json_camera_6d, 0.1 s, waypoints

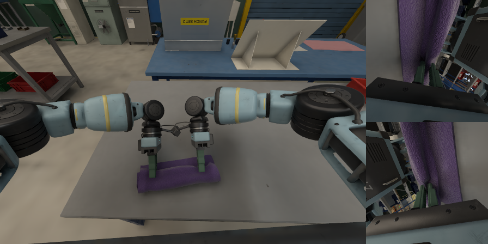R 62 155 448, 5 100 -7, -4 7 100, 7. L -101 171 443, 4 100 -5, 4 -5 -100, 13. Base. Head -3 48. Camera 477, 0 -67 -74
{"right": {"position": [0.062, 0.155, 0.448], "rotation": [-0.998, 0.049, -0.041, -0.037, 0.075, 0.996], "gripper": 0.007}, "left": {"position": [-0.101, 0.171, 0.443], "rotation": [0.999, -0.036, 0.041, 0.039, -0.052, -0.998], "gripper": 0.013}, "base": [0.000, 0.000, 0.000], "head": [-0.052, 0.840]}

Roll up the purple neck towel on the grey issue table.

{"right": {"position": [0.061, 0.151, 0.460], "rotation": [-0.998, 0.050, -0.044, -0.041, 0.065, 0.997], "gripper": 0.007}, "left": {"position": [-0.101, 0.168, 0.449], "rotation": [0.999, -0.036, 0.040, 0.038, -0.049, -0.998], "gripper": 0.007}, "base": [0.001, 0.000, 0.000], "head": [-0.062, 0.840]}
